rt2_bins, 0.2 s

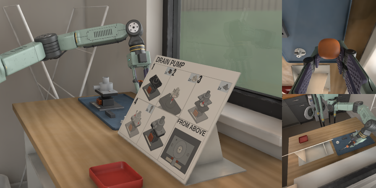R 832 -137 107, -6 -31 -95, 98 -21 1, 31. Base. Camera -21 -1272 403, 58 78 -22, 80 -60 0

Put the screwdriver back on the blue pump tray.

0 129 136 113 142 125 129 254 128 128 128
